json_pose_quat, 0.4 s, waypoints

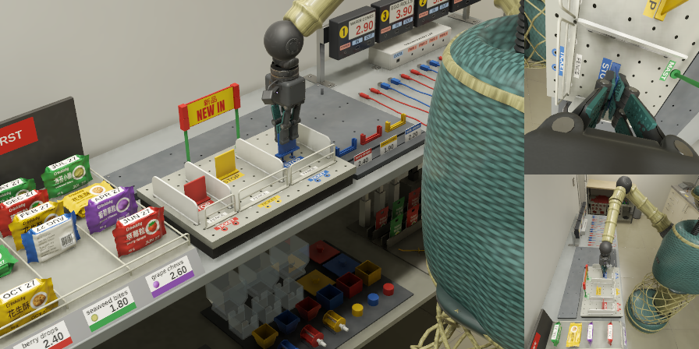R 614 16 71, 0 0 -100, 100 -4 0, 3. Camera -570 1155 975, 64 -57 -52, -68 -73 -4
{"arm": {"position": [0.614, 0.016, 0.071], "rotation": [0.001, -0.721, -0.693, -0.001], "gripper": 0.003}}

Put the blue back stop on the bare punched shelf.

{"arm": {"position": [0.615, 0.016, 0.064], "gripper": 0.000}}
